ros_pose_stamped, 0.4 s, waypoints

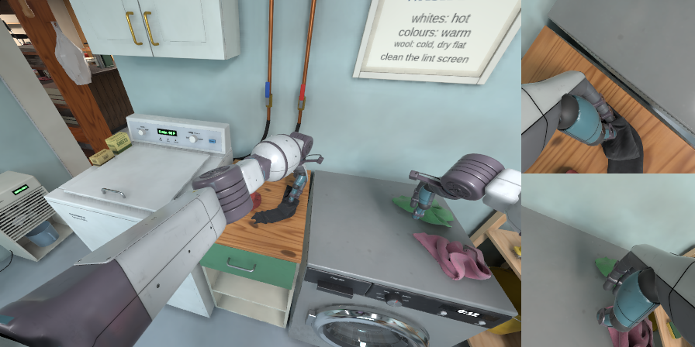R 709 -439 1008, -1 0 -100, 91 -42 -1, 36, tips 21 30 153, 30 86 154, 6 86 154. L 830 -31 884, -58 26 -77, -70 31 64, 0, tips 21 -47 154, 30 -67 155, 5 -64 155. Base. Head 9 37. Camera 162 13 1520, 79 12 -61, 15 -99 0
right_pose: {position: {x: 0.7092, y: -0.4393, z: 1.0082}, orientation: {x: -0.843, y: -0.538, z: 0.003, w: 0.004}}
right_gripper: {position: 0.0360}
right_thumb: {thumb_x: 0.0213, thumb_y: 0.0297, thumb_z: 0.1531}
right_index: {index_x: 0.0298, index_y: 0.0860, index_z: 0.1541}
right_middle: {middle_x: 0.0055, middle_y: 0.0863, middle_z: 0.1541}
left_pose: {position: {x: 0.8299, y: -0.0310, z: 0.8841}, orientation: {x: 0.513, y: -0.789, z: -0.286, w: 0.183}}
left_gripper: {position: 0.0000}
left_thumb: {thumb_x: 0.0205, thumb_y: -0.0469, thumb_z: 0.1541}
left_index: {index_x: 0.0297, index_y: -0.0672, index_z: 0.1547}
left_middle: {middle_x: 0.0054, middle_y: -0.0641, middle_z: 0.1552}
base: {forward: 0.0000, left: 0.0000, turn_left: 0.000}
head: {pan: 0.151, tilt: 0.650}

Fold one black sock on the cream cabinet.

right_pose: {position: {x: 0.7091, y: -0.4389, z: 1.0083}, orientation: {x: -0.843, y: -0.538, z: 0.003, w: 0.004}}
right_gripper: {position: 0.0362}
right_thumb: {thumb_x: 0.0213, thumb_y: 0.0296, thumb_z: 0.1528}
right_index: {index_x: 0.0297, index_y: 0.0868, index_z: 0.1540}
right_middle: {middle_x: 0.0055, middle_y: 0.0872, middle_z: 0.1538}
left_pose: {position: {x: 0.8272, y: -0.0302, z: 0.8882}, orientation: {x: 0.513, y: -0.789, z: -0.286, w: 0.183}}
left_gripper: {position: 0.0244}
left_thumb: {thumb_x: 0.0214, thumb_y: -0.0341, thumb_z: 0.1528}
left_index: {index_x: 0.0293, index_y: -0.0822, index_z: 0.1542}
left_middle: {middle_x: 0.0060, middle_y: -0.0812, middle_z: 0.1537}
base: {forward: -0.0001, left: 0.0000, turn_left: 0.000}
